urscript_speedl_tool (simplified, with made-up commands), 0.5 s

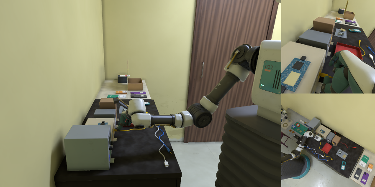R -117 484 925, -48 88 1, 2 0 100, 19, tips 16 24 106, 17 71 107, 7 44 71, -10 41 62, -22 39 56. Base. Camera 538, 0 30 96, 100 -1 0

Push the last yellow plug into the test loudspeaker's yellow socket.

speedl(in_tool([-0.057, 0.198, -0.095, -0.34, -0.08, 0.61]), a=5)
rq_move(207)
set_thumb([0.000, 0.000, 0.000])
set_index([0.001, -0.002, 0.000])
set_middle([0.000, 0.000, 0.002])
set_ring([0.000, -0.001, 0.003])
set_little([0.000, 0.001, 0.003])
set_base([0.000, 0.000, 0.000])
